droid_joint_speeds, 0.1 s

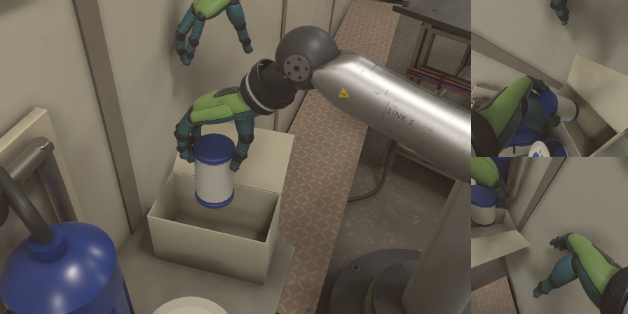R joints 22 36 -23 113 25 -84 32, 537 -245 913, 0 0 -100, 100 0 0, 96, tips 15 -12 123, 21 106 124, 4 106 125, -13 107 122, -28 104 102. L joints 40 10 -47 85 27 -65 -2, 605 -27 868, 17 7 -98, -68 73 -7, 51, tips 16 -15 125, 21 -82 125, 4 -81 125, -13 -73 121, -27 -76 109. Camera 734 461 1322, -23 -70 -67, -95 31 0

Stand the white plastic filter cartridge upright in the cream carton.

[0.00, 0.00, 0.00, 0.00, 0.00, 0.00, 0.00, 0.00, 0.000, 0.000, 0.000, 0.000, 0.000, 0.000, 0.000, 0.000, 0.000, 0.000, 0.000, 0.000, 0.000, 0.000, 0.000, -0.06, -0.01, -0.02, -0.09, -0.03, 0.12, -0.02, 0.62, 0.000, 0.000, 0.000, 0.000, 0.000, 0.000, 0.000, 0.000, 0.000, 0.000, 0.000, 0.000, 0.000, 0.000, 0.000]
